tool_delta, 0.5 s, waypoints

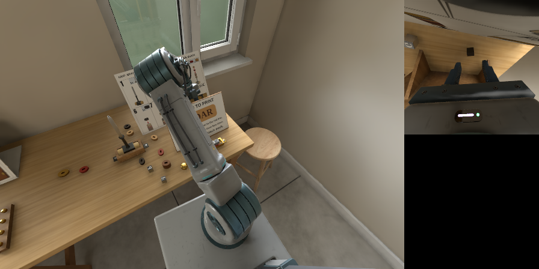R -36 599 621, 31 91 -27, 66 0 75, 47. Camera 668, 0 79 61, 100 0 0

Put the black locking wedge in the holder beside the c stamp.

R506499522499500498488
